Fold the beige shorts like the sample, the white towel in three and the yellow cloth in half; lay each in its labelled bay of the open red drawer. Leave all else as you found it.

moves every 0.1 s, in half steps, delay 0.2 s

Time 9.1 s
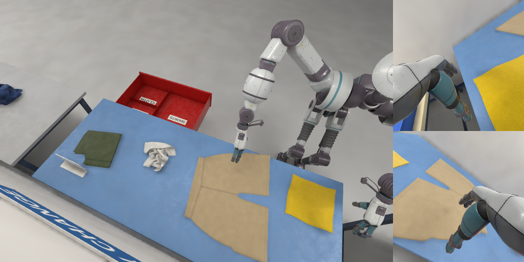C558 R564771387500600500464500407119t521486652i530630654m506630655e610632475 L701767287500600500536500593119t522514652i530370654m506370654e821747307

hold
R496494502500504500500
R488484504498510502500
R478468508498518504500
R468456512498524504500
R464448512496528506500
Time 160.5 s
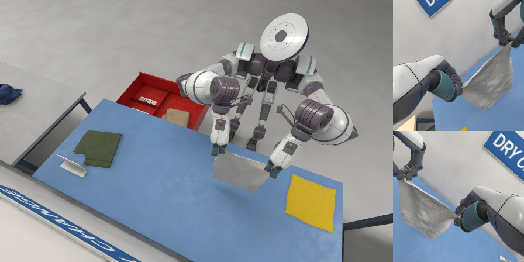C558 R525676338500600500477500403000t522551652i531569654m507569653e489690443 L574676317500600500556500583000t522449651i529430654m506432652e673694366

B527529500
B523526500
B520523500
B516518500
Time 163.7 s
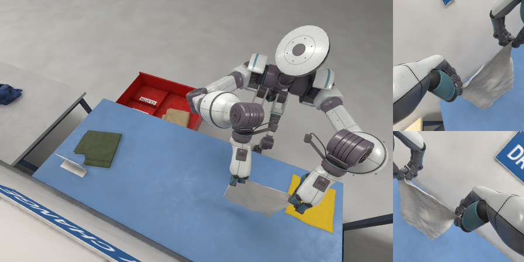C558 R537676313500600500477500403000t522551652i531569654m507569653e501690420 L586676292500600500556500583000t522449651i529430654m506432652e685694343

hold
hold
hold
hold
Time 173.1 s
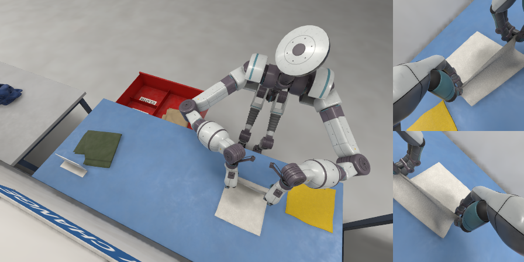C558 R546775340508594533478534409000t522551652i531569654m507568653e488740440 L598775318519594528552466579000t522449651i529430653m506433652e708748349

R484534468516500496500e522498464 L488534468514500490500
R486538472516502498500 L490538472514500490500t502481492
R488540476514502498500 L492540474512500492500
R490542478514500498500m500494497 L492542476510500492500
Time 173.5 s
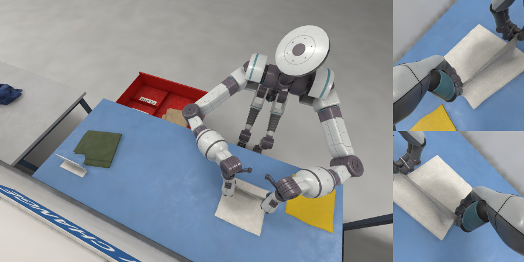C558 R543782334511589545479546414000t522551652i531569654m507568653e493741433 L595782311525589539549454574000t522449651i529430653m506433652e698748348

R490542480512500498500 L492542480510500492500
R492536486510500498500 L494536484508500492500
R492526490508500498500 L496526488506500494500e480498500
R496512496 L500514494e494494498
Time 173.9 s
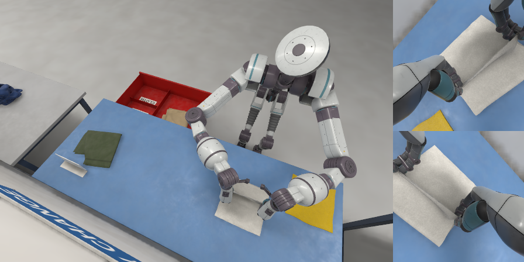C558 R542790329513583554480555419000t522551652i531569654m506568653e498743427 L594790307530583546546444569000t522449651i530430653m506433652e691750348

Le502496500
R498500502
hold
hold
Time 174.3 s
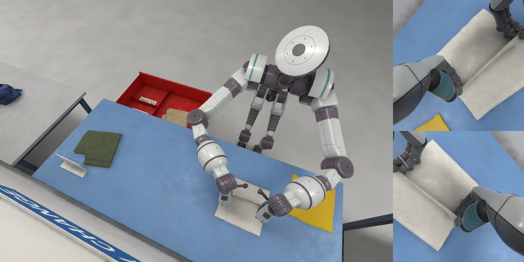C558 R541793329514582556481558421000t522551652i531569654m506568653e499743426 L593793306532582548545442568000t522449651i530430653m506433652e689749348

R500502498 L498500500
R502500498 L496500500
R502500496t501515494i498488495m500496498 L496498498t501487495i500511496m500502499
R498498496t500503499i498496498m500501500 L498498496t500499500i500503499m500497501
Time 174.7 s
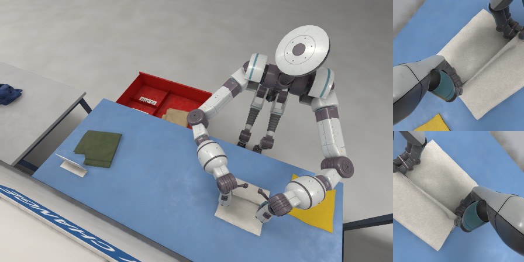C558 R542793328514582556481557420000t522551652i531569654m506568653e499743426 L593793306532582548545442568000t522449651i529430653m506433652e689749348

R498498494t499492501i499505500m500506501 L498498494t499509502i500497501m500493502
R498498494t500493501i499503500m500503501 L498500494t499509502i500496501
R498500494t500489502i500506501m499506501 L498498494t499513502i500493501m500492502
R498498494t500495501i500503500m500502500 L496498494t500505501i500497501m500498501
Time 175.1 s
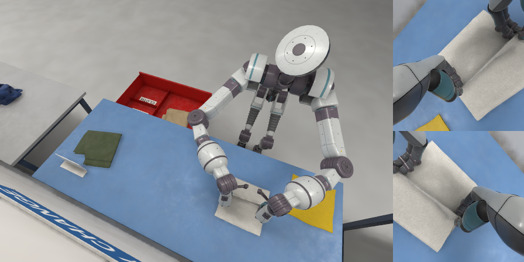C558 R541792327514582556480557420003t521548652i530571654m506571654e500743425 L592793305532582548545442568004t522453652i530429654m506428653e688748348

R498498494t500495500i500505500m500505500 L496498494t500505500i500496500m500496500
R498498494t500499500i500501500m500501500 L498500494t500501500i500499500m500499500
R498500494t500497500i500504500m500504500 L500500494t500504500i500496500m500495500
R498498494t500498500i500501500m500502500 L498498494t500501500i500499500m500499500
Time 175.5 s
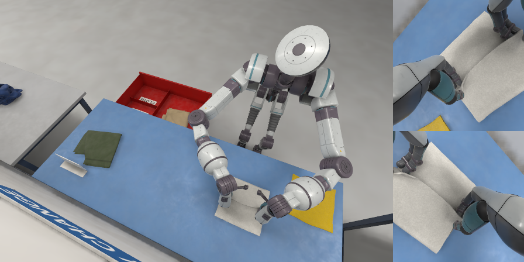C558 R541792326514582556481557420015t521540653i530576654m506576654e501743424 L591792304532582548545442568018t521461653i530423655m506423654e687748348

R498498496t500495500i500505500m500505500 L498498494t500504500i500496500m500496500
R496498496t500493500i500507500m500507500 L496498496t500505500i500495500m500495500
R496498494i500506500 L496500496
R498498492 L496498494
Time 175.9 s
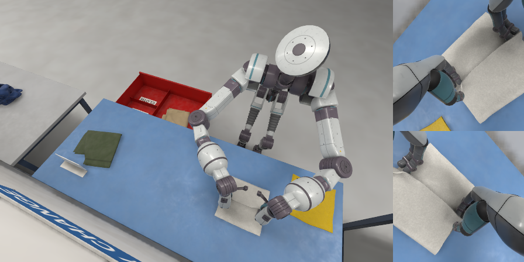C558 R540792325514582556481557420021t521537653i530578654m506579654e501742424 L591792303532582548545442568022t521464653i530421655m506421654e686748347

R496494490m500501500 L496494488
R494490486 L494488484
R490480480 L490482480
R490474476 L490474476
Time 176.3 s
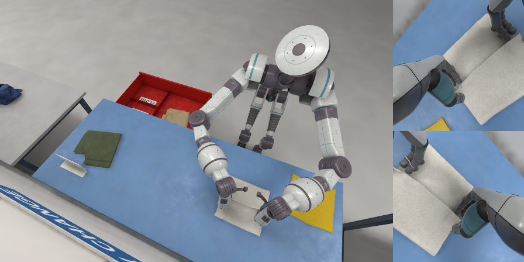C558 R540791323514582556481557420032t521532653i530584655m506585654e502742423 L590791301532582548545442568032t521468653i530416655m506416654e685747347

R490468474 L490468474
R490470476 L490468476
R492478484 L492480486
L496492494
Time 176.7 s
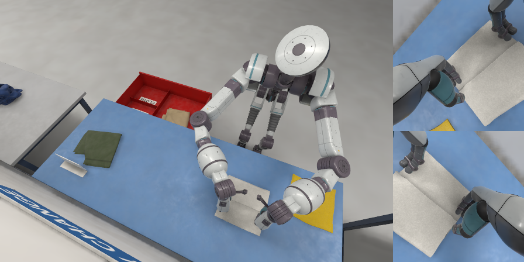C558 R537785318514582556481558421032t521532653i530584655m506585654e505738418 L588786296532582548545442568032t521468653i530416655m506416654e679742346

hold
hold
R498500490494500502500 L498498492496500504500
R494498480488500504500 L494498482490500508500
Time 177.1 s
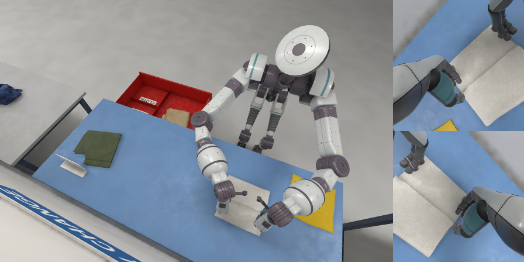C558 R537784317514582556481557420032t521532653i530584655m506585654e505737417 L587784295532582548545442568032t521468653i530416655m506416654e678741346

R492496470482500504500e492494506 L488496472484500512500
R488494464476500506500 L484496466478500514500
R486494460472500506500 L484494462476500516500
R488496460470500506500 L484496462476500516500e524502500
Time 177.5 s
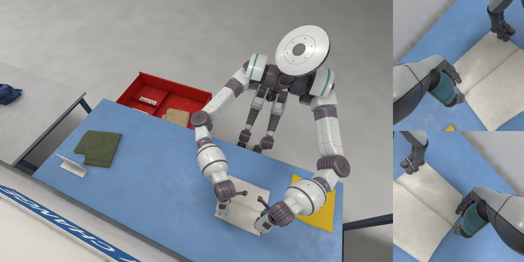C558 R535783312511587548479549415032t521532653i530584655m506585654e504736418 L585783290527587541548451573032t521468653i530416655m506416654e680742346

R488504464472500508500 L484502464476500516500
R486510466472500508500 L486510466476500516500
R486520470472500506500 L488520470476500518500
R486526472472500506500 L488526472476500518500
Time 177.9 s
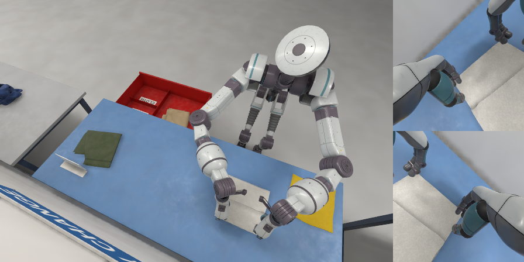C558 R533783304507595532478533408032t521532653i530584655m506585654e503737420 L582783282518594527552467579032t521468653i530416655m506416654e683742346

R490534478474500506500 L490534476478500516500
R492538482476500506500 L492538482480500512500
R494538490482500504500 L496538490486500508500
R496534496490500502500e492516516 L498532496492500506500
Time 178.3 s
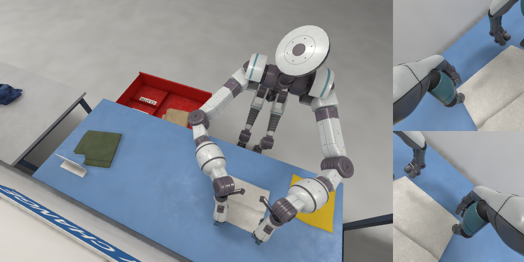C558 R530788297503599514477514404032t521532653i530584655m506585654e500742424 L579788276507599511555487583032t521468653i530416655m506416654e689748348

R498520500 L500520498496500504500
hold
hold
hold
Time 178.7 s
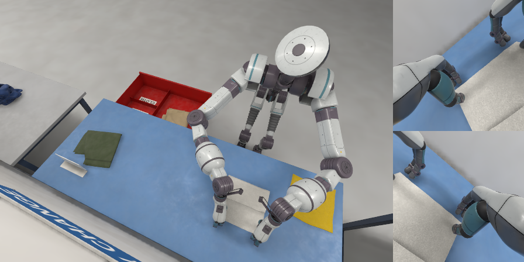C558 R529795295501600505477505403032t521532653i530584655m506585654e499746428 L578795274503600504555495583032t521468653i530416655m506416654e691753349

R500502500 L500502502
R500508500496500500500 L502508502496500502500
R500514502494500500500 L502514500494500504500
R500514502 L502514500
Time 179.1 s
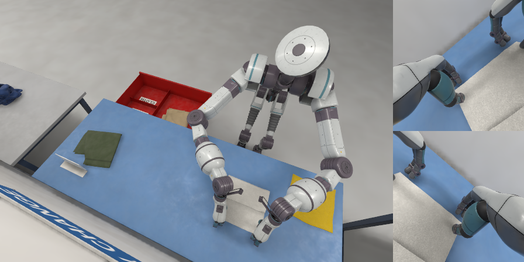C558 R529795295501600504477504403032t521532653i530584655m506585654e499747428 L578795274502600503555496583032t521468653i530416655m506416654e692754349

R500508500 L498508500
R500506498 L498508500
R500510500
L500508500t501500500
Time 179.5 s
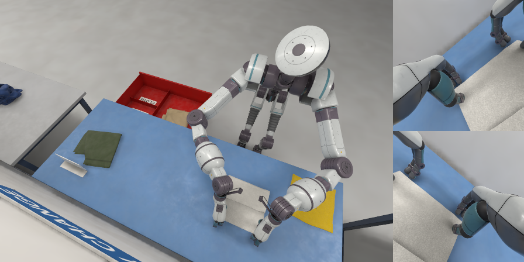C558 R529797295501600503477503403032t521532653i530584655m506585654e498748429 L578796274501600502555498583032t521468653i530416655m506416654e693755350

R500510500
hold
Lt502501501
Rt501500500 L498510500
Rt501502500i500499500m500499500 Lt501499501i500502500m500502500
R500510500 L500510500t501497500i500503500m500501500
R500510502t501507499i500496499m500498500 L500510502500500498500t501493499i500506499m500503500
R500510502502500500500t502515497i500490498m500496499 L502510502502500498500t502487497i500509498m500505499
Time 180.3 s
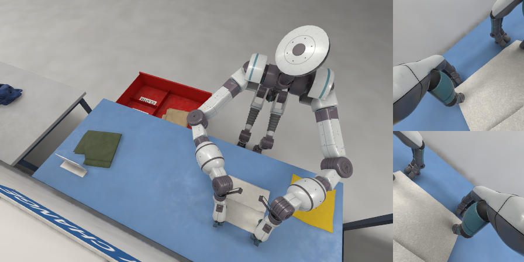C558 R529797296501600502477503403031t521532653i530584655m506584654e498748429 L578796274501600502555498583030t520467654i530417655m506417654e693755350

R500510502t502517496i500489498m500495499 Lt502483495i500511497m500507498
R502508502502500500500t502521494i500487497m500493498 L502508500t502485496i500509497
R502508502502500500500t502518494i499489497m500493498 L502506502502500498500t501488497i500508498m500505499
R500506502502500498500i499491497m500493498 L502506502t501491497
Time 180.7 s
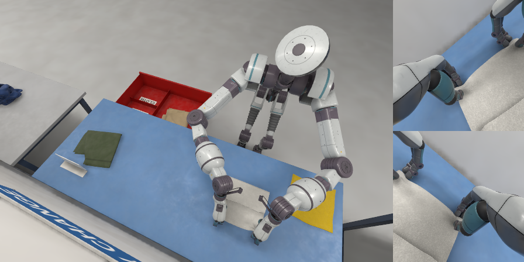C558 R529798296501600504476504403007t523549649i530573652m506579653e498748429 L579797275502600503555497583008t522454650i530427652m506423653e693755350

R500506504504500498500t501511496 L502508502502500498500t501489497i500508498m500505499
R500508504t501510497m500497500 L502508504504500498500m500505499
R500508504504500500500t501511496i500490497m500497500 L502508504t501490497i499509498
R500508504504500500500 L502510502504500498500t501490497m500505499
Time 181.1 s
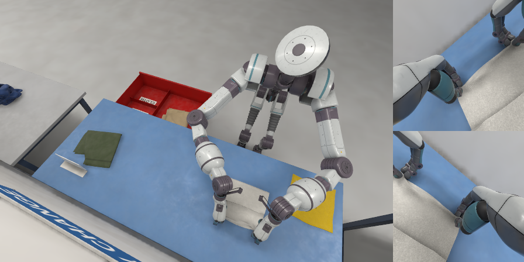C558 R530798297502600505477505403000t522552649i529572652m506572651e498748429 L579797276503600504555495583001t522449650i530429652m506426653e693755350

R500510504506500500500t501512496i500488497m500497500 L502508502504500496500t501489496i499510497m500504499
L502510502504500496500t501490497
R500510504506500500500t502514495i500487496m500497499 L502510502504500496500t502490496i500511496m500503499
R500512504t502515494i500486495m500496498 L502510502t502490496m500503499
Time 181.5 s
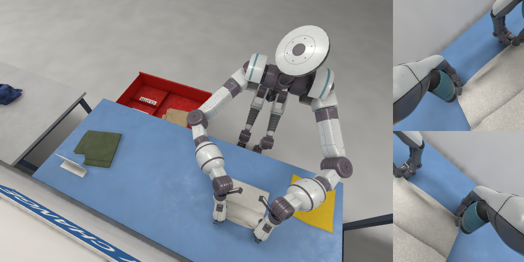C558 R530797298502600507476507403000t522552650i529572653m506571652e499748429 L580797276504600506555492583000t522446649i529430653m506430652e692754350

R500512502 Lt502490496i500511496m500504499
Rt501516494 Lt502489496i500511496
R500510502 L500510500t502488496i500512496m501504499
Ri500485495m501497499
Rm501496499 Lt503487495i499513495m500504499
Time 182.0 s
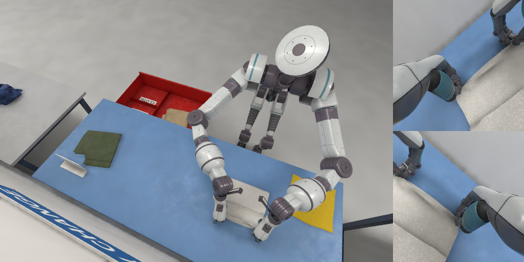C558 R530797298502600508476509403000t523553650i529572653m506569652e499748428 L580797277505600507555491583000t521444649i530433653m506432652e692754350

Lt503486495
R500512500t501517493 L502510500t503486494m500504498
Ri499484494 Li500514495m501504498
hold
Lt503486494
L500510500t503485494m500505498
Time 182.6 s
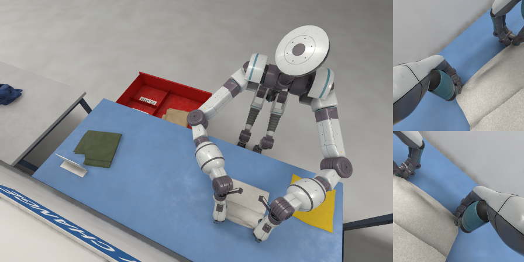C558 R530797298502600508476509403000t523552650i530571654m506569652e499748428 L580797277505600507555491583000t521444649i531433653m506433652e692754350

Li498514494
hold
R500510500 L500508500
R500500502500500500500 L502500500500500500500
R502488506 L502488504i499515494
R502470508498500500500m500496498 L504472506498500502500
R506454512494500502500 L504456510494500504500
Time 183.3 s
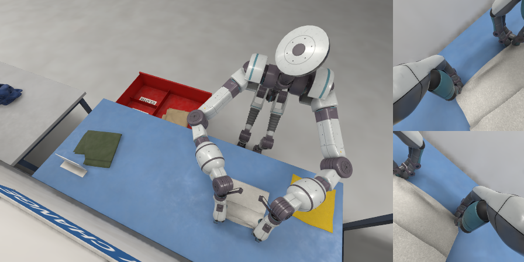C558 R530797298502600508477509403000t523552650i530571654m506569652e499748429 L580797277505600507555491583000t521444650i530433653m506435652e692754350

R508450518490500502500 L508452518492500506500
R510454526488500504500 L512454526490500506500t503484493
R512458530488500504500e474488532 L514458528490500506500
R514460532486500504500 L514460532488500508500
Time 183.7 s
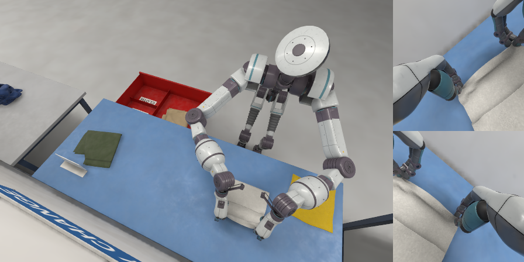C558 R531789300501600504476504403000t523552650i530571654m506568652e496746431 L581789279502600504555496583000t521444650i530433654m506435652e696753349

R516466536484500502500 L516466536486500510500
R518476544484500502500 L520474544486500510500e554506512
R518478546484498504500 L520478546486500510500e554506514
R518480546484498504500 L520480546486500510500e552510516
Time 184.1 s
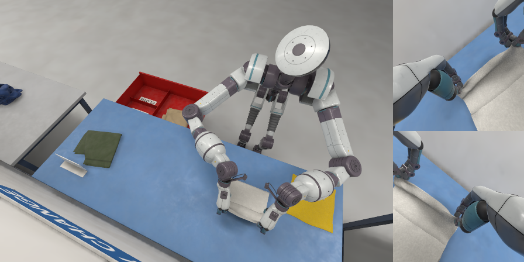C558 R534780308498600492476492403000t523552650i530571654m506568652e489745442 L584780286495600493555509583000t521444650i530433654m506435652e709754352

R520490548482500504500 L522490546486500510500e552516520
R520496550482500504500 L522498548484500510500
R522504550482500506500 L522502550484500510500
R522506550480500506500 L522508550484500510500
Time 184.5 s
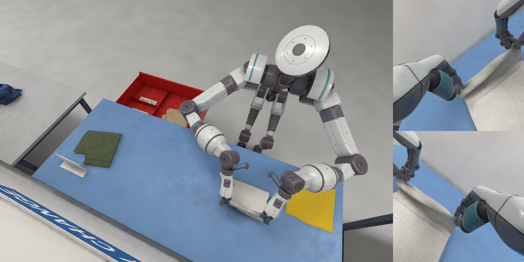C558 R538777316496598480477480405000t523552650i530571654m506568652e485747449 L588776294489598483554520582000t521444650i530433654m506435652e717756355

R522516550480500504500e486522552 L522514548484500512500
R520522548480500504500 L522520548484500512500
R518528544482500504500 L520528546484500510500e546530536
R518530542482500504500 L518532542484500510500
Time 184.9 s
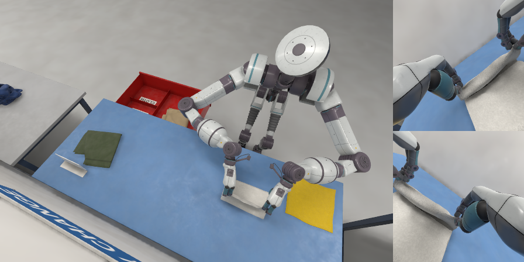C558 R542778327492593465478464410000t523552650i530571654m506568652e481753463 L592778305480593470551536578000t521444650i530433654m506435652e730764363

R516536538484500504500 L518536538484500510500
R516542536484500504500 L516540536486502508500
R514544534484500504500 L514544532488500508500
R512544530486500504500e506528536 L514546528488500508500
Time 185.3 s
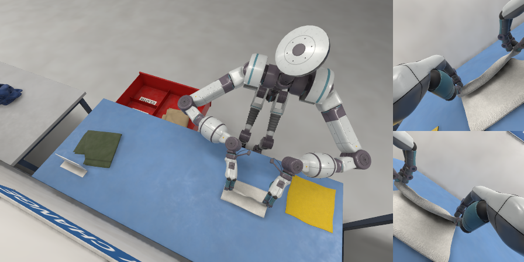C558 R546784335489588453479452415000t523553650i530571654m506568652e481760473 L596784314473587459548549573000t520444650i530433654m506435652e738770371

R512538522490500504500 L510538524490500506500
R508528516494500502500 L508528516
R504516508 L502516508498500502500
R500506502
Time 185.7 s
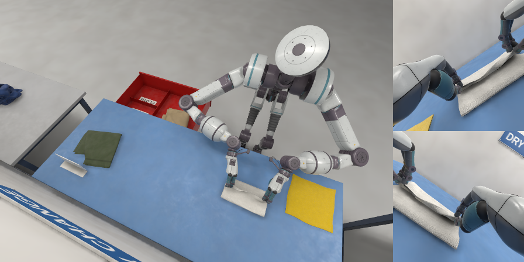C558 R548791340487583446481444419000t523553650i530571654m506569652e482764478 L598791319469583453546556569000t520444650i530433654m506435652e742775377

hold
hold
hold
hold
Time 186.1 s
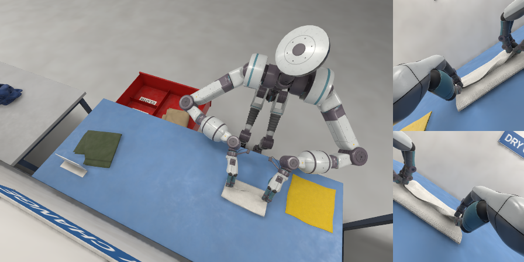C558 R549793341487582445481443420000t523553650i530571654m506569652e483765479 L599793320468582453545557569000t520444650i530433654m506435652e743777379

hold
L500500498
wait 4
L502500504
L504500506e504494498
L504500510
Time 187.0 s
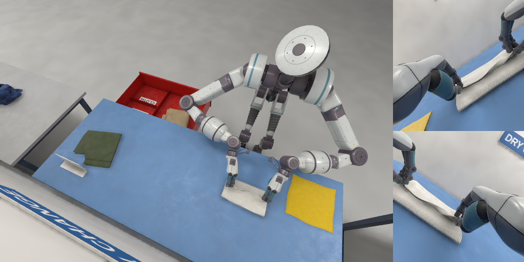C558 R549793341487582445481443420000t523553650i530571654m506569652e483765479 L599793320468582453545557569000t520444650i530433654m506435652e743777379

R500500502 L504500512
L506500514
L506500512
L504500510
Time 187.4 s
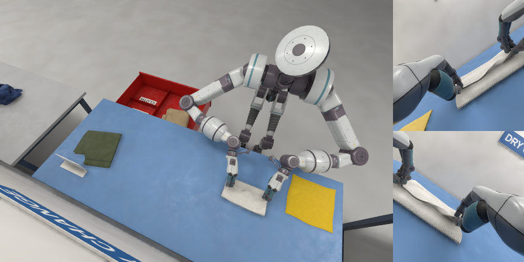C558 R549793342487582445481443420000t523553650i530571654m506569652e483765479 L599793322468582453545557569000t520444650i530433654m506435652e744776379

L504500508
hold
hold
hold
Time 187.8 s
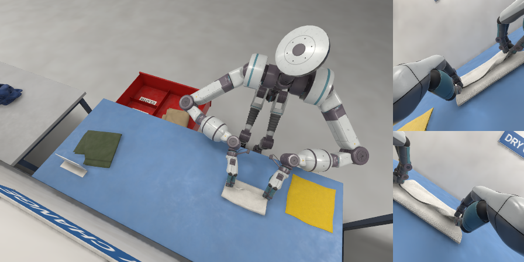C558 R549793342487582445481443420000t523553650i530571654m506569652e483765479 L601793324468582453545557569000t520444650i530433654m506435652e745777380

hold
R502500504t501512496i500488496m500498500 L500500504t503487495i499513495m500503499
R502498506t500509497i500490497 Lt502496499i500506498m500499501
R502496508t500504499i500493498m500500501 L502498506t501510503i500496500m500493502
R502496506t499496501i499498499m500503501 L502496504t501511503i500496500m500494502
R504498506t498488502i500505500m500508501 L502496504t501514503i500493501m500492502
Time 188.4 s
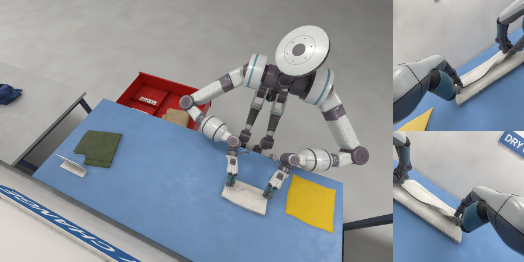C558 R549793342487582445481443420000t523552651i530572654m506569653e483765480 L601793324468582453545557569000t520444650i529433654m506435652e745777380

R504498506t499491502i500501500m500505501 L502498504t500506502i500497501m500498501
R502498508t499489502i500505501m500505501 L502498504t500506501i500496501m500495501
R502498508t500496501 L502498504t500502500i500499500m500499500
R504498508t500494500i500505500m500505500 L502498506t500505500i500496500m500495500
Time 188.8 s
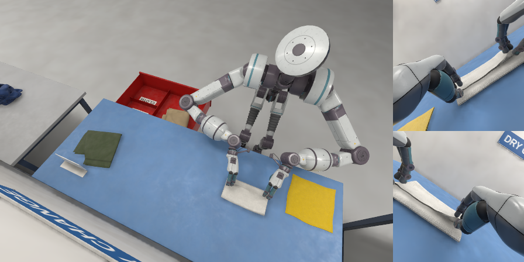C558 R550792344487582445481443420011t521543653i530574654m506575654e482765481 L601792325468582453545557569010t521457653i530427655m506427655e746777380

R504498506t501500500i500501500m500501500 L502498506t501500500i500500499m500500499
R504498506t500497500i500503500m500503500 L502498504t500503500i500497500m500497500
R502498508t500499500i500501500m500501500 L502496504t500501500i500499500m500499500
R502498508t500495500i500505500m500505500 L502498504t500505500i500495500m500496500
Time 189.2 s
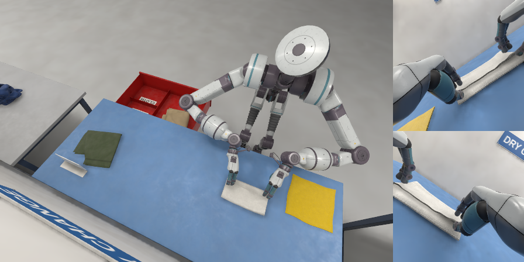C558 R550792345487582445481443420019t521538653i530578655m506578654e482765481 L602791326468582453545557569015t521460653i530425654m506424654e746776381

R504496508t500499500i500501500m500501500 L502496506t500501500i500499500m500499500
R506496512t500496500i500504500m500504500 L504496508t500504500i500496500m500496500
R508494518t500499500i500501500m500501500 L506492512t500501500i500499500m500499500
R510488524t500495500i500505500m500504500e494492508 L508488516t500504500i500495500m500496500e508490498
